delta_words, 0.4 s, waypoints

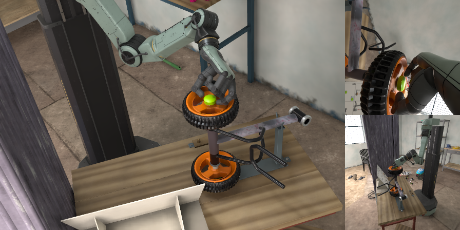R 8 873 1048, -49 65 -58, 76 0 -64, 32, tips 22 21 129, 22 90 130, 8 54 84, -13 48 76. Base. Camera 1959, -8 66 75, 99 12 0

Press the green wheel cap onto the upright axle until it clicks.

R right 27 up 23 away 33 close 1t500502499i501500500m500499504r500500504 B500500500
